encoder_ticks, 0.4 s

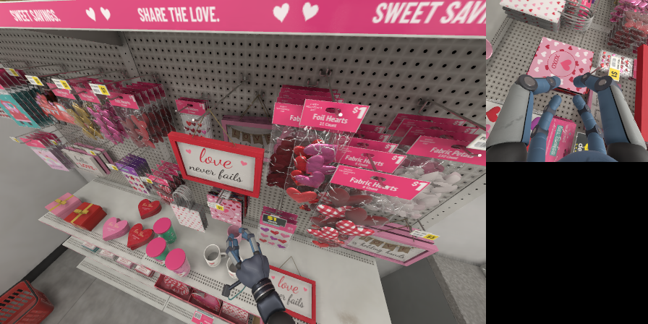R joints 36 -1 112 -37 -23 42, 499 -139 1218, 99 -5 -11, 7 -50 86, 34, tips 0 -25 146, 25 0 147, 0 25 147, -25 0 147. Torso joints 601. Base. Camera 275 -39 1779, 66 -35 -66, -46 -89 0
2458,2038,3318,1632,1781,2529,34,0,-25,146,25,0,147,0,25,147,-25,0,147,601,0,0,2048

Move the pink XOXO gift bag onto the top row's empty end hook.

2364,2039,3334,1820,1800,2616,34,0,-26,146,25,0,147,0,25,147,-25,0,147,601,0,0,2048
